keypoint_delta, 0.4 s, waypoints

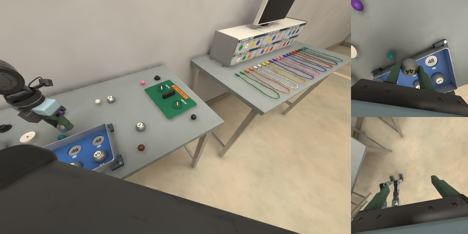R 461 137 105, 0 100 0, 97 0 -25, 110. L -427 365 255, 0 100 1, 99 0 -14, 42. Base. Camera 1287, 0 78 63, 100 0 0

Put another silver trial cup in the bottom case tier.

R500500500 L437511401492501503510501494 B500500500
